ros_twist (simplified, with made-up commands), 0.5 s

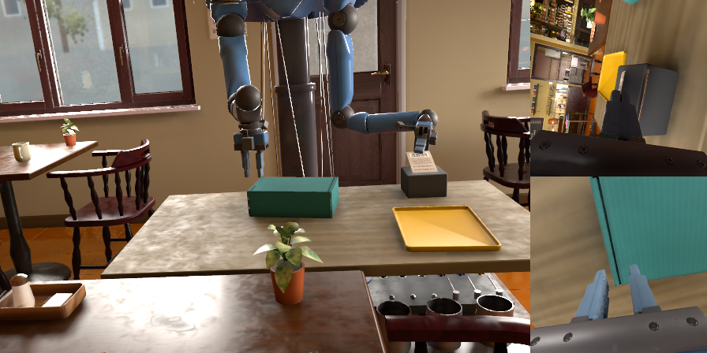R 616 -56 127, 0 0 -100, 9 100 0, 30. L 370 452 118, 91 -25 -32, -33 -3 -94, 0. Base. Camera 1975 231 484, -95 -18 -26, -16 98 -7

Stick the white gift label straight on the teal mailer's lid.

right_twist: {linear: {x: 0.000, y: 0.000, z: 0.000}, angular: {x: 0.00, y: 0.00, z: 0.00}}
right_gripper: {position: 0.030}
left_twist: {linear: {x: 0.122, y: -0.099, z: 0.097}, angular: {x: -0.02, y: 0.25, z: -0.06}}
left_gripper: {position: 0.000}
cmd_vel: {linear: {x: 0.000, y: 0.000}, angular: {z: 0.000}}
